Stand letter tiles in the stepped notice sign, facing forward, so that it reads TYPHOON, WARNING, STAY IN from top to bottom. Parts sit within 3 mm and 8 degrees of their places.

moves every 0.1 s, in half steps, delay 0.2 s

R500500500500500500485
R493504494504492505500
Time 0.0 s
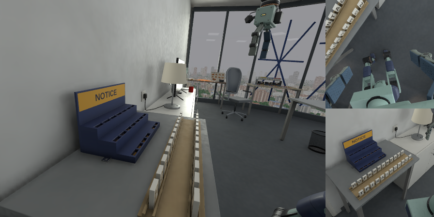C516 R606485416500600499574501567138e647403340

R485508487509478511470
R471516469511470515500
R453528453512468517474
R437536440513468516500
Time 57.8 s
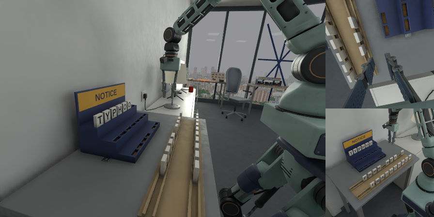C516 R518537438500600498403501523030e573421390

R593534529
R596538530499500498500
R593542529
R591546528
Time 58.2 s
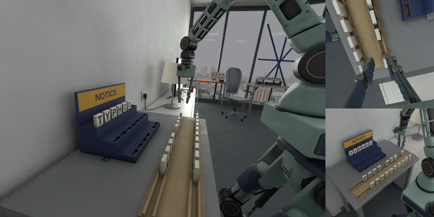C516 R539544445501600498403501523030e580418393

R575546522
R553542516
R533534510
R515524504
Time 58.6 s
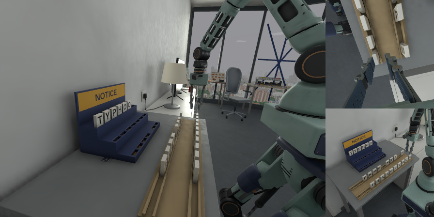C516 R555554450501600498403501523030e583419400

R503512501
hold
hold
R500500500
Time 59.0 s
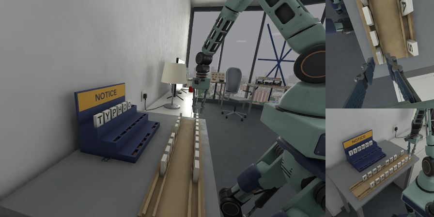C516 R557557451501600498403501523030e583421402

hold
R500508500
R500522500
R499532498
R500534500
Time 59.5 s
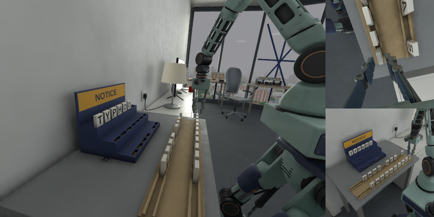C516 R557560451501600498403502523030e582422403

R500528500
R498520501
R500510500
R500504500
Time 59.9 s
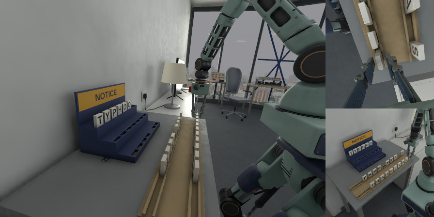C516 R557566451501600498403502523030e580425406

hold
hold
R500500500500500500470
hold
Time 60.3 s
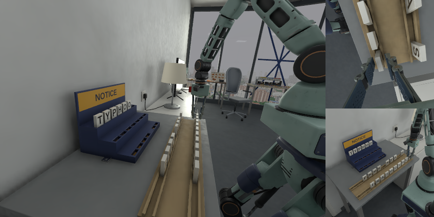C516 R557566451501600498403501523030e580425407

hold
hold
hold
hold
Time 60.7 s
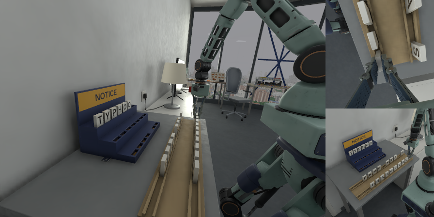C516 R557566451501600498403501523011e580425407

hold
hold
R500474500
R500448500e512474467
R500424500e520464456
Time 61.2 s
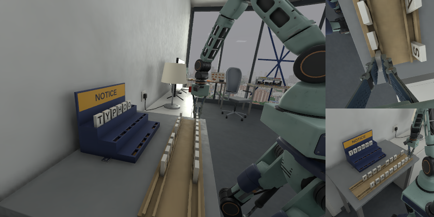C516 R557565451501600498403501523011e581424406

R496414500
R474422496
R447440488
R419452485
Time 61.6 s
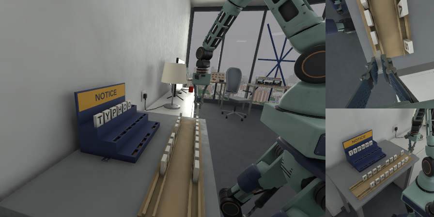C516 R555547450500600498403501523011e585417396

R405456482
R400462480
R397468479
R397472479
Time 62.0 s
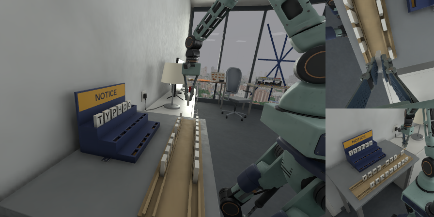C516 R536537447502600498403502523011e580417392

R395472480
R397476479
R395478478
R393480479e446540495
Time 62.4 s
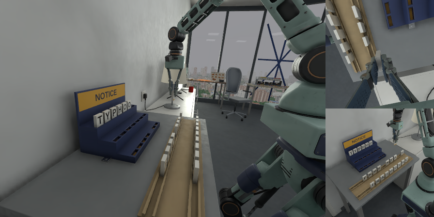C516 R513531442502600498403502523011e571423391

R395482480
R395484478
R395488478
R393492479
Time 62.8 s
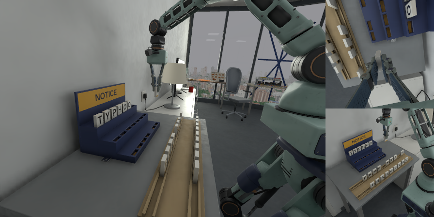C516 R490527437502600498403503523011e559433391

R398498481
R417508484
R441518489
R468518496
